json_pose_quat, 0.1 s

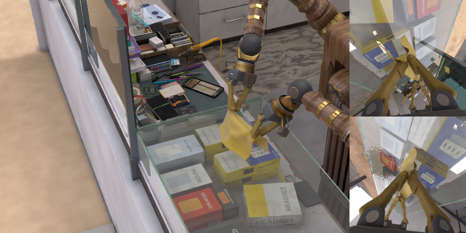R 524 -43 226, 43 36 -83, -88 -5 -48, 2. L 514 103 221, 47 -31 -83, 88 5 48, 1. Camera 1174 1350 1365, -24 -76 -61, -94 34 -5
{"right": {"position": [0.524, -0.043, 0.226], "rotation": [0.288, -0.723, 0.626, -0.047], "gripper": 0.002}, "left": {"position": [0.514, 0.103, 0.221], "rotation": [0.287, 0.685, 0.666, 0.061], "gripper": 0.001}}

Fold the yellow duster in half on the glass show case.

{"right": {"position": [0.529, -0.043, 0.224], "rotation": [0.212, -0.726, 0.654, 0.032], "gripper": 0.000}, "left": {"position": [0.520, 0.103, 0.220], "rotation": [0.217, 0.685, 0.695, -0.023], "gripper": 0.000}}
